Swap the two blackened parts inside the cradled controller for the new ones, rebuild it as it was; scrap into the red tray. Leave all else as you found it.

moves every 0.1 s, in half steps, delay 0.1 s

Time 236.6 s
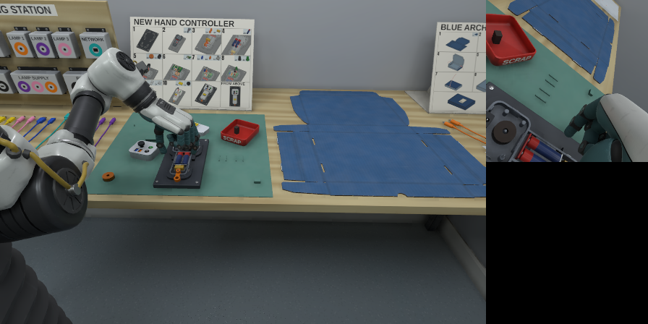C537 R463599397500600500600500498037t515509624i515578625m506544575r490541566l479539560e434563317

R499498525t500511500i500495500
R499498525t500509500i500495500
R499496525t500501500i500499500
R499496525t500501500i500493499m500500499r500500499l500500499
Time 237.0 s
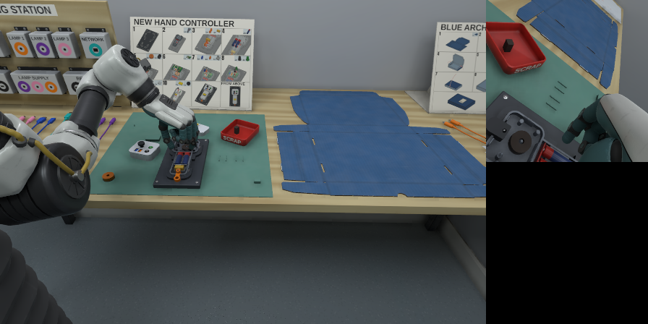C537 R463599402500600500600500498020t515521624i515569625m506543575r490541566l479539560e433562323

R499498527t500503500i500499500r500499500l501500500
R499498527t500505500l501500500
R500500529t500501500i500501500m500500501r500500501
R500502531501500498500t500504499i500495499m500500499r500500499l500500499
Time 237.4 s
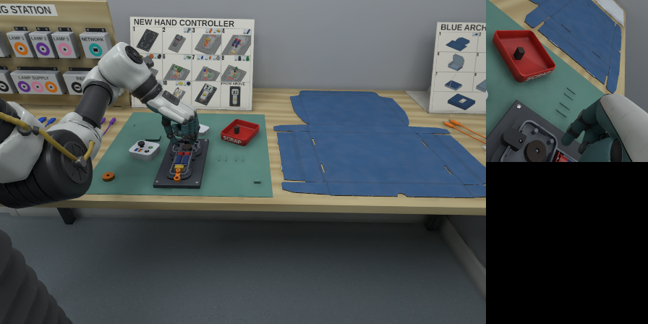C537 R463599408500600500600500498016t515524624i515567625m507543574r490540566l479539560e432560328

R498510523t499500500i499500500m500500501r500501500l499500500
R497514513t500505499i500497499m500500499r500500499l500500499
R499510504t500501501i500503501m500500501r500500501l500500501
hold
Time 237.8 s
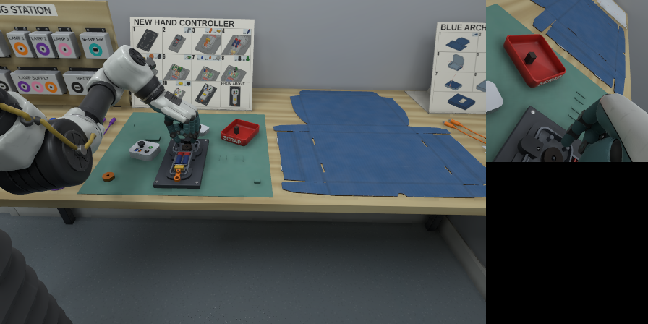C537 R463602413501600500600499498013t515526624i515565625m507543574r490540566l478539559e431559333

hold
R498496499
hold
R497502497
R496508495
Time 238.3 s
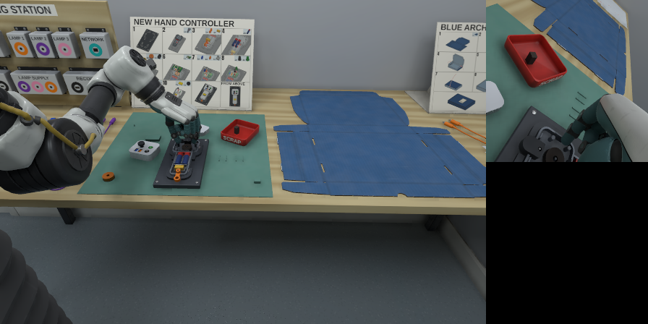C537 R464602413501600500600499498014t515526625i515568626m507543574r490540566l478539560e430559333

R496516495
R498520499
R498518499
R499512498
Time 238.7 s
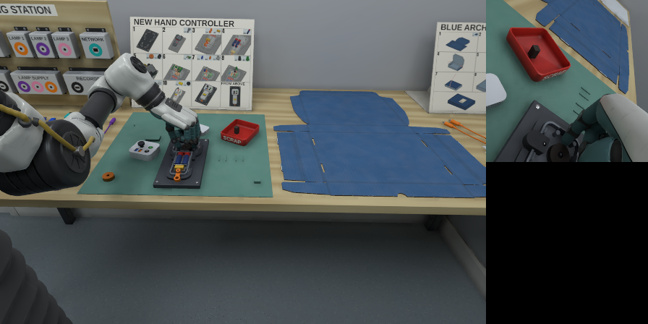C537 R463606413501600500600499498014t515526625i515567626m507543574r490540566l478539560e430559332

R499510498
hold
Rt500499499
Ri499502499
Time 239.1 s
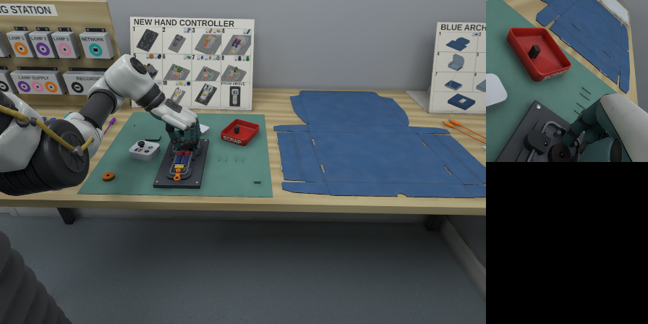C537 R463606413501600501600499498014t515526625i515567626m507543574r490540566l478539560e430559333

Rt501502500i500499500
Rt501507499i501495499m500500499r500500499l501500499
Rt501511498i501492498m500500497r500500497l501500497
hold
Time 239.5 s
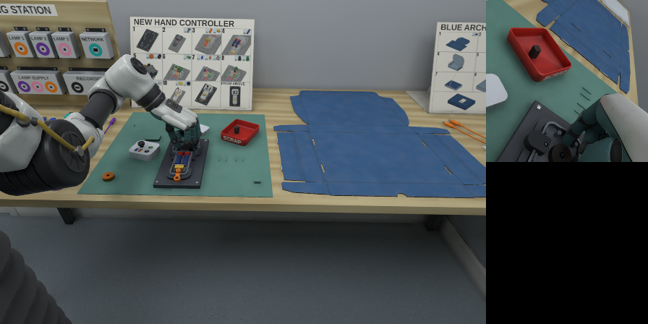C537 R463606413501600501600499498013t514526624i515566625m507543574r490540566l479539560e430559333

Rm500500497r500500497l501500497
Rm500500497r500500497l501500497
hold
R497502497m500500497r500500497l500500498
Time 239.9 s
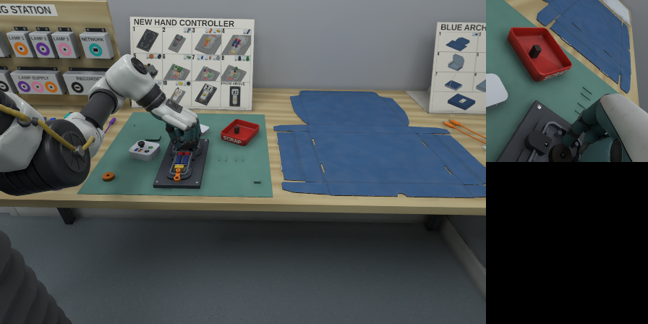C537 R463607413501600501600499498012t514527624i515565625m507544570r490540562l479539556e430559333

R497496497m500500497r500500497l500500498
R497490497
R498486499i501492498m500500497r500501497l500501498
R498486499500500500500
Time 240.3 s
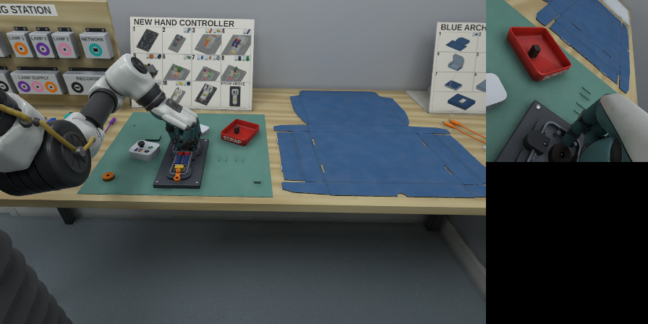C537 R463606413501600500600499498011t514528624i515565625m507544567r490540559l479539553e430559332

Rm500500497
hold
Rm500501498r500501499l500501499
hold
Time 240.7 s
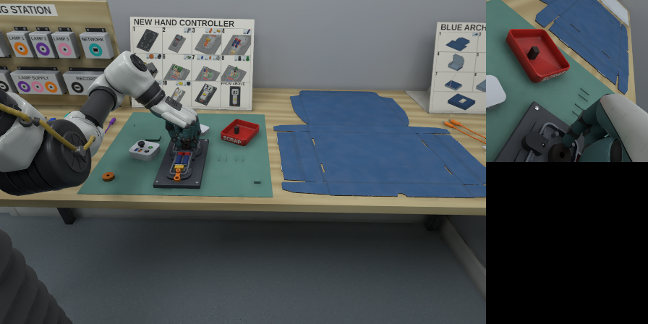C537 R463605413501600500600499498011t514528624i515565625m507544563r490541557l479540552e430559333

R499486498
R499476498r499502499l500501499
R502462501500496500500
R510456506500490500500
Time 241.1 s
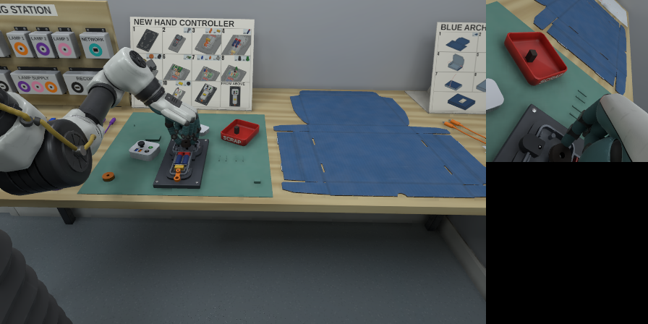C537 R463602413501600500600499498011t514528624i515565625m507545563r490542556l478542551e430559333

R524466512500482500500
R536480517500474500500
R543492521500468500500
R546494524502464499500
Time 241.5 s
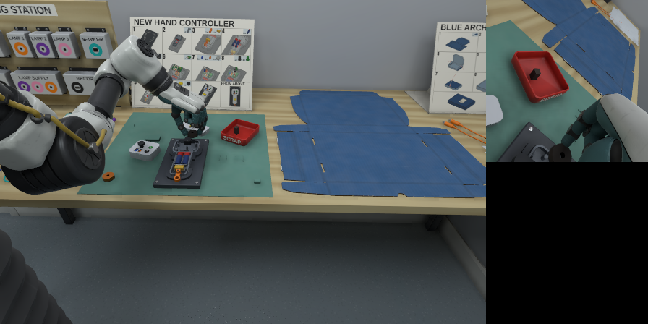C537 R469597416500600500599500513011t514528624i515565625m507545563r490543556l478542550e435558333

R546496524502464499500
R546496522502464499500
R546496522500464500500
R546496524500464500500
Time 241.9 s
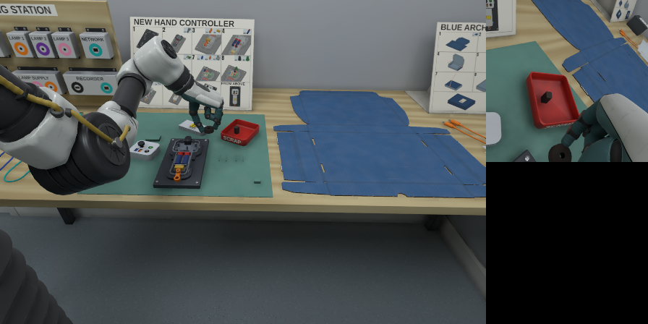C537 R479597421500600500592500539011t514528624i515565625m507545563r490543556l478542550e445556331

R546496524502464499500
R546496524502464499500
R546496524500464500500
R546496524500464500500
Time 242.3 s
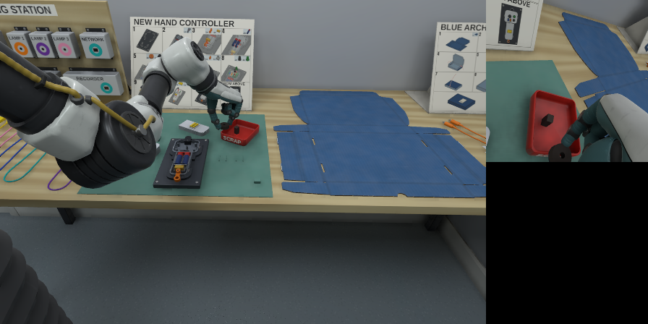C537 R490597427500600500578500562011t514528624i515565625m507545563r490543556l478542550e455552331

R546496524502464499500
R544496523502466499500
R541502520502470499500
R533508515502476499500
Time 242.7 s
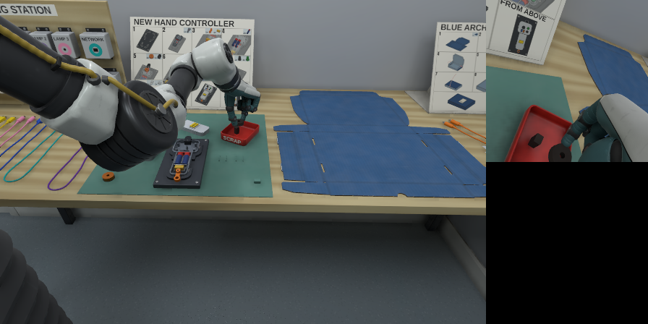C537 R500597432500600500560500580011t514528624i515565625m507545563r490543556l478542550e462547334

R519516507502484499500
R505516503
R498510499499498498500
hold
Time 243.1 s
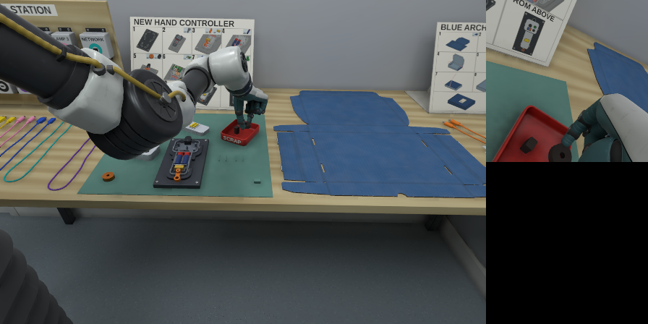C537 R503601434500600501552499586011t514528624i515565625m507545563r490543556l478542550e464544337

hold
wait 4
R499496496
hold
hold
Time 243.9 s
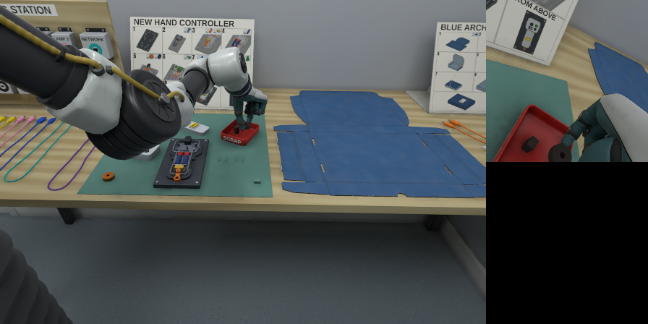C537 R503601434501600500552499586011t514528624i515565625m507545563r490543556l478542550e463545337

hold
R498502499
R496512501
R496524501
R498528501
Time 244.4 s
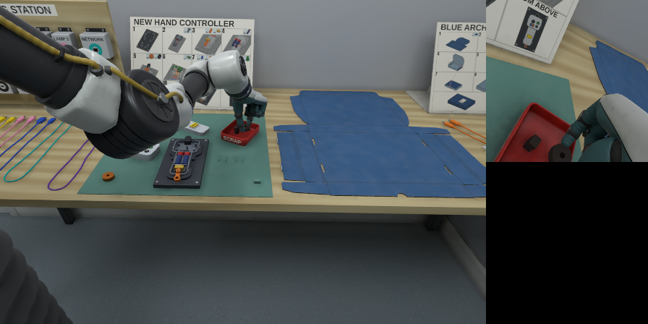C537 R503603434501600500552499586011t514528624i515565625m507545563r490543556l478542550e462545338

R497526497
R497518497
hold
R499498498
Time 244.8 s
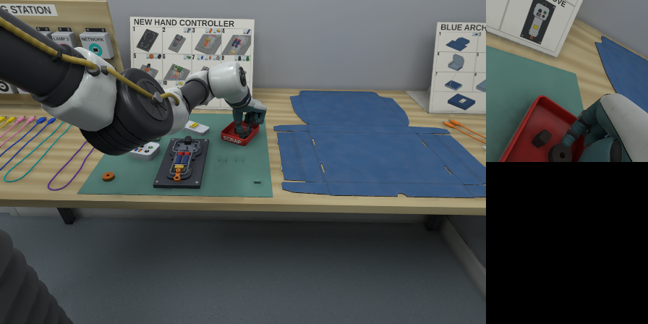C537 R503609434501600500552499586011t514528624i515565625m507545563r490543556l478542550e460545340

hold
hold
Rt501506499i501494499
Rt500502500i500498500
Rt500499500i500501500
